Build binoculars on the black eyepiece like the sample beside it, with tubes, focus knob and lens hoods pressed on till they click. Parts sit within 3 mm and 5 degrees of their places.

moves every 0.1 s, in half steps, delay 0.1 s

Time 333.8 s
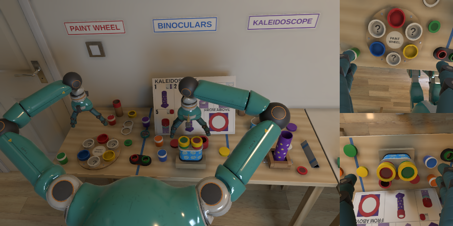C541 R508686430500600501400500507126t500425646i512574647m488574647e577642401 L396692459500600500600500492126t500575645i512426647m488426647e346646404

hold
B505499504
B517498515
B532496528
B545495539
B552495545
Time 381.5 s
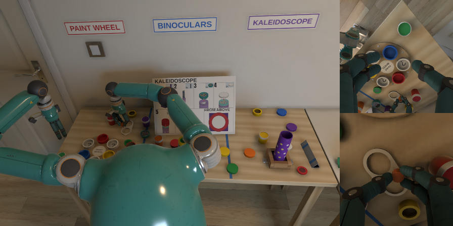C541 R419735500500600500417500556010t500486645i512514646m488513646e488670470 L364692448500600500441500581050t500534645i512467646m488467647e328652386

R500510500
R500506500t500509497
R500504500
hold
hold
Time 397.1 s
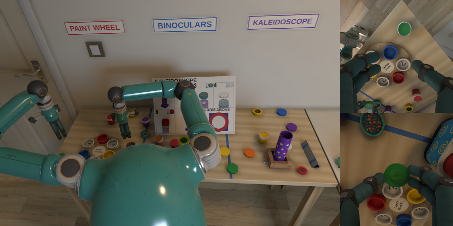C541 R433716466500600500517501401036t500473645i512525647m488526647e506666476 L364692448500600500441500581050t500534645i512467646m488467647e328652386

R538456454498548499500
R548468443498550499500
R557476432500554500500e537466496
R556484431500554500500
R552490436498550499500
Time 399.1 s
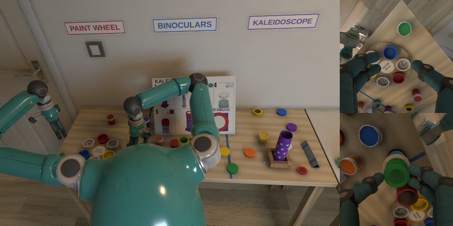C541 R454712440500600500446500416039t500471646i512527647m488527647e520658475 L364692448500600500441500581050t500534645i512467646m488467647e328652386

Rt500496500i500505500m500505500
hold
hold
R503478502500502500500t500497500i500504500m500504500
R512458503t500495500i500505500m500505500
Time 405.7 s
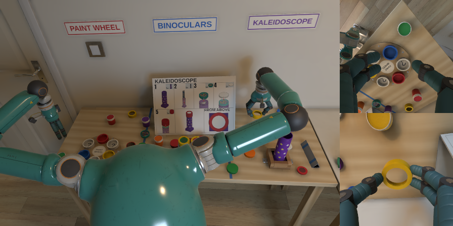C541 R597716488504600507401503512041t500471645i512529647m488528646e597651407 L364692448500600500441500581050t500534645i512467646m488467647e328653386

R406480449499526502500
R401480458499526502500
R397478467499528502500
R396478471499528502500
R395478473499528502500
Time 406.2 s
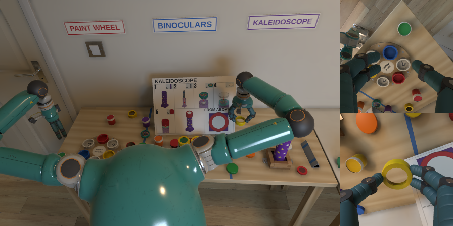C541 R569709471505600506408503540041t500471645i512529647m488528646e597649400 L364692448500600500441500581050t500534645i512467646m488467647e328653386

R395478473499528502500
R397480474499528502500
R397480474499526502500
R395478473499528502500
R398478473500528500500e468520609
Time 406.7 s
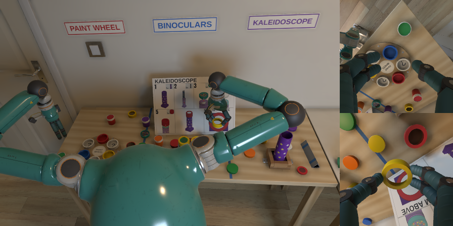C541 R540703464506600504422502562041t500471645i512529647m488528646e595652416 L364692448500600500441500581050t500534645i512467646m488467647e328653386

R398480473500528500500e450510614
R397480474499528502500
R395484473499528502500
R395490473499528502500
R395496473499528502500
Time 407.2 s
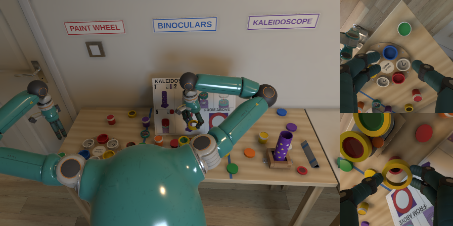C541 R511698456507600502440502580041t500471645i512529647m488528646e580655447 L364692448500600500441500581050t500534645i512467646m488467647e328653386

R394500472500530500500e389482580
R392504471500528500500e386478566
R394508472499528502500e384480550
R396512471501528503500
R396514471502528501500
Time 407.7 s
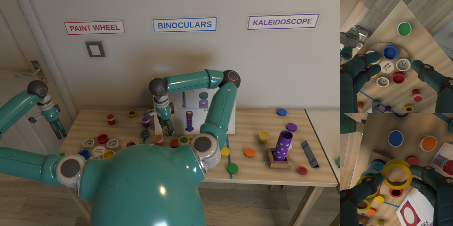C541 R482698448507600500464503593041t500471645i512529647m488528646e549650468 L364692448500600500441500581050t500534645i512467646m488467647e328653386

R400514474500526500500
R409514478501524503500
R433518482501518503500
R456522487501512503500
R477514494
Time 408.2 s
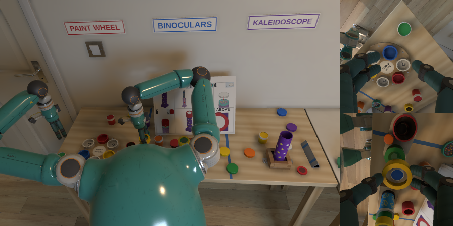C541 R457702441507600498486502599041t500471645i512529647m488528646e521648473 L364692448500600500441500581050t500534645i512467646m488467647e328652386

hold
R502500501
hold
R501502498
R502512497
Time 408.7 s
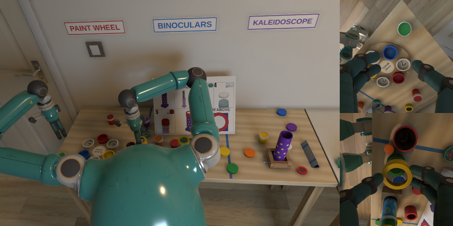C541 R454704440506600498488502599041t500471645i512529647m488528646e518649473 L364692448500600500441500581050t500534645i512467646m488467647e328652386

R503524495t500535485i500470489
R502526497
R501522498
R500518500
R500516500
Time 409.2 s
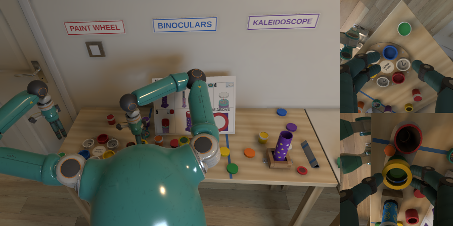C541 R454709440506600498488502599041t500471645i512528647m488528646e518652474 L364692448500600500441500581050t500534645i512467646m488467647e328652386

R500510500
hold
hold
hold
R500506500
R500512500
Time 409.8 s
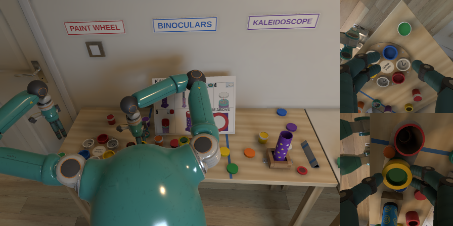C541 R454712440506600498488502599041t500471645i512529647m488528646e518653474 L364692448500600500441500581050t500534645i512467646m488467647e328652386

R500516500
R500520500
R500526500
R500530500
R501528498
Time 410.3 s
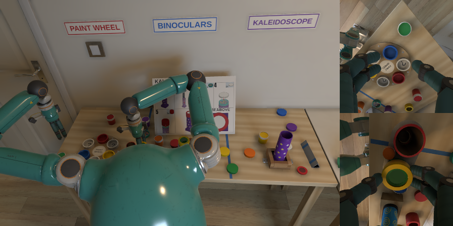C541 R454713440506600499488502599041t500471645i512529646m488529646e518654475 L364692448500600500441500581050t500534645i512467646m488467647e328652386

R501524498t500536484i500472490
R501510498497500498500e498498499
R501498498
R501490498
R500486500
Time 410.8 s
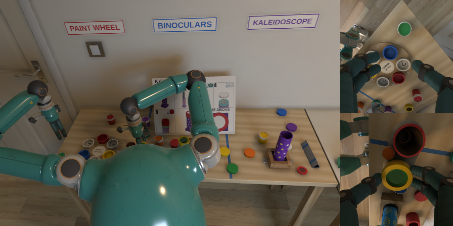C541 R454713440506600499489502599041t500470645i512528646m488529646e517653474 L364692448500600500441500581050t500534645i512467646m488467647e328653386

R500490500
R500496500
hold
hold
R500506500t500519494i500485496m500485496
R500512500t500499500i500499500m500499500
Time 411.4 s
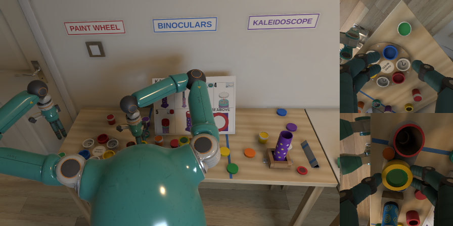C541 R454711439506600498488503599041t500470645i512529646m488529646e518652474 L364692448500600500441500581050t500534645i512467646m488467647e328653386

Rt500499500i500501500m500501500
R500502500t500498500i500503500m500503500
Rt500498500i500504500m500504500
Rt500495500i500506500m500506500
Rt500495500
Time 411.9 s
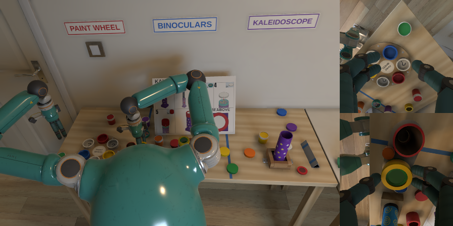C541 R454713440506600498488503599047t500467645i512531646m488531646e518653474 L364692448500600500441500581050t500534645i512467646m488467647e328653386

hold
R500498500
R500480500
R500462500
R500458500
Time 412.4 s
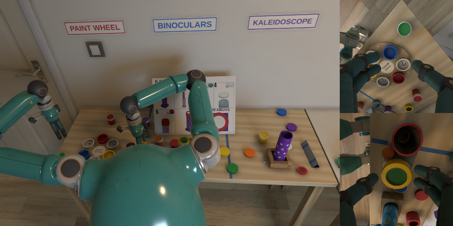C541 R454711440506600498488503599057t500462645i512536646m488536646e518652474 L364692448500600500441500581050t500534645i512467646m488467647e328653386

R500464500
R499480502
R500494500
hold
R500500500
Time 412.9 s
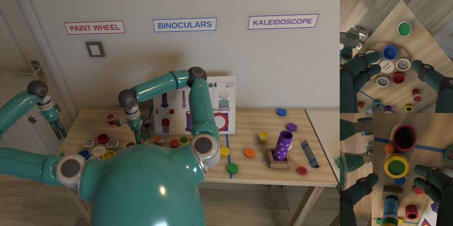C541 R454703440506600498488503599057t500462645i512536646m488536646e518648473 L364692448500600500441500581050t500534645i512467646m488467647e328653386

B499501499
B498505489
B495512473
B492520456
B489525444
B489527441
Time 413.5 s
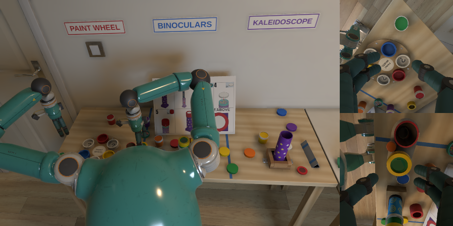C541 R456703438506600497496503600057t500462645i512536646m488536646e522648466 L367692453500600500447500585050t500534645i512467646m488467647e325653394

B490525445
B492520457
B495512474
hold
hold
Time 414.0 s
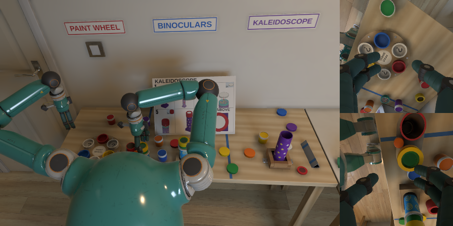C541 R457703432506600497514503599057t500462645i512536646m488536646e528648448 L372692463500600500463500593050t500534645i512467646m488467647e321653413

hold
hold
hold
hold
hold
